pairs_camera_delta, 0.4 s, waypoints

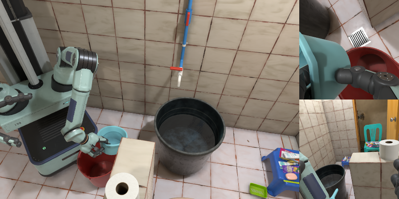R -462 67 814, 98 8 20, 4 86 -50, 152, tips 0 -92 177, 15 90 178, -15 90 178. L -278 301 1326, 37 51 78, -54 80 -27, 0, tips 0 -11 158, 15 -33 180, -15 -28 179. Camera 1644, 1 -67 -74

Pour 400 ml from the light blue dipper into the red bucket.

R: position x=+0 y=+0 z=+0 rotation rx=+0.0 ry=+0.0 rz=-0.1 | L: position x=-75 y=+68 z=-23 rotation rx=-2.1 ry=-4.0 rz=-5.5 thumb thumb_x=+0 thumb_y=-12 thumb_z=-8 index index_x=+0 index_y=+21 index_z=-6 middle middle_x=+0 middle_y=+16 middle_z=-5
